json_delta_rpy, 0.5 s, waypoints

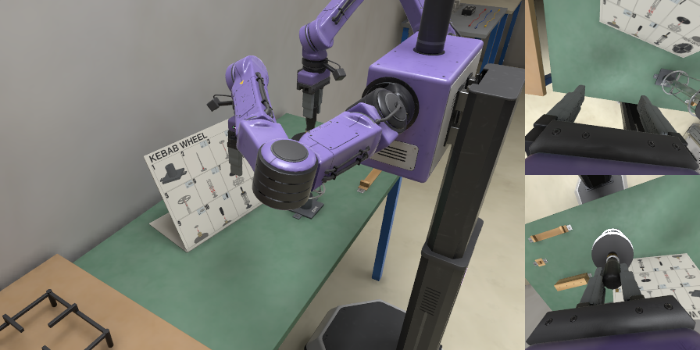R 333 8 348, 0 0 -100, 8 100 0, 29. L 345 300 327, 0 0 -100, 0 -100 0, 94. Base. Camera -180 1020 865, 47 -69 -55, -83 -56 0

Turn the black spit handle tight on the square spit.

{"right": {"position": {"x": -0.6, "y": 0.2, "z": 5.8}, "rotation": {"roll": 0.0, "pitch": 0.0, "yaw": 0.5}, "grip": 0.52}, "left": {"position": {"x": 0.0, "y": -0.1, "z": 0.0}}}
